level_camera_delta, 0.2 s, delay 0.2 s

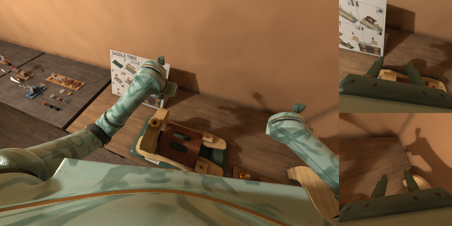R 491 442 181, 71 68 17, 66 -57 -48, 45. L -9 384 368, 21 82 53, 93 1 -37, 62. Base. Camera 652, 0 84 55, 100 0 0

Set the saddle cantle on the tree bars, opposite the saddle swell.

R534564396462513465565 L500500500 B500500500
